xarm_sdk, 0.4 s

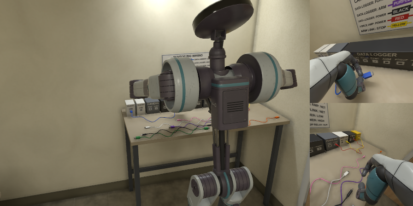R 529 -265 114, 25 8 -97, 29 -96 -1, 11, tips 24 36 133, 26 80 135, 8 54 93. L 790 -104 60, 15 -21 -96, -83 -56 0, 0, tips 24 -46 133, 29 -66 136, 9 -55 79. Base. Camera -950 515 817, 91 -21 -36, -23 -97 -2
right.set_servo_cartesian([528.9, -264.5, 113.9, -179.4, -15.0, 16.4])
right.set_gripper_position(77)
right.move_thumb(23.9, 36.0, 133.4)
right.move_index(25.9, 80.2, 135.4)
right.move_middle(8.3, 54.3, 92.9)
left.set_servo_cartesian([790.2, -104.0, 59.6, -179.7, -15.3, -55.7])
left.set_gripper_position(0)
left.move_thumb(23.9, -46.2, 132.9)
left.move_index(28.8, -65.8, 135.7)
left.move_middle(8.5, -55.2, 79.3)
base.move(0.0, 0.0, 0.0)

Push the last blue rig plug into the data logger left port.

right.set_servo_cartesian([528.9, -264.8, 114.2, -179.4, -15.0, 16.4])
right.set_gripper_position(78)
right.move_thumb(23.8, 36.5, 133.1)
right.move_index(25.8, 79.9, 135.3)
right.move_middle(8.0, 54.7, 92.9)
left.set_servo_cartesian([789.6, -83.8, 68.3, -179.7, -14.8, -37.7])
left.move_thumb(25.3, -54.0, 129.7)
left.move_index(29.7, -58.7, 131.9)
left.move_middle(8.5, -56.2, 78.3)
